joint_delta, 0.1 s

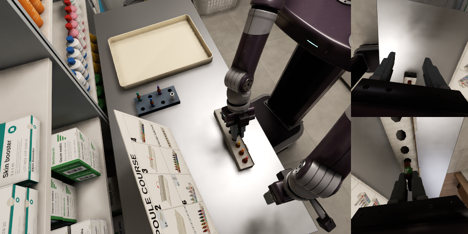R joints -34 54 26 60 31 27 -69, 486 164 91, 8 34 -94, -97 22 -1, 15. L joints 24 50 21 67 0 42 -128, 512 391 122, 0 1 -100, 97 -24 0, 62. Torso joints 801. Base. Camera 772 361 794, -16 -46 -87, -87 48 -9

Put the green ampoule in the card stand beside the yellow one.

R501500504500505496494497 B500500500
